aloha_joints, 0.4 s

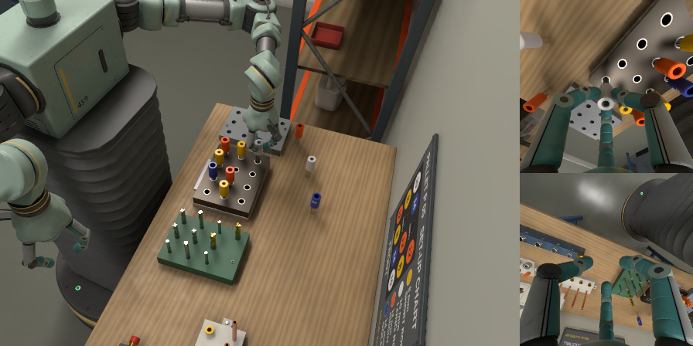R joints 101 81 -76 139 -118 133 103, 280 -353 280, 0 0 -100, 0 100 0, 45, tips 0 -31 146, 26 15 146, -26 15 146. L joints 77 42 -82 112 -136 114 -68, 456 190 123, 0 0 -100, -17 -99 0, 19, tips 0 16 146, 16 -9 146, -15 -9 147. Torso joints 407. Base. Camera 759 -586 1041, -22 58 -78, 91 41 5
[1.347, 0.737, -1.426, 1.955, -2.380, 1.983, -1.194, 0.13, 0.000, 0.016, 0.146, 0.016, -0.009, 0.146, -0.015, -0.009, 0.147, 1.768, 1.406, -1.319, 2.429, -2.055, 2.315, 1.795, 0.31, 0.000, -0.031, 0.146, 0.026, 0.015, 0.146, -0.026, 0.015, 0.146, 0.407, 0.000, 0.000, 0.000]

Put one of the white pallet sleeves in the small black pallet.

[1.323, 0.737, -1.433, 1.952, -2.393, 1.961, -1.186, 0.02, 0.000, 0.007, 0.142, 0.002, -0.003, 0.140, 0.000, -0.001, 0.138, 1.768, 1.406, -1.319, 2.429, -2.055, 2.315, 1.795, 0.32, 0.000, -0.031, 0.146, 0.026, 0.015, 0.147, -0.026, 0.015, 0.147, 0.407, 0.000, 0.000, 0.000]
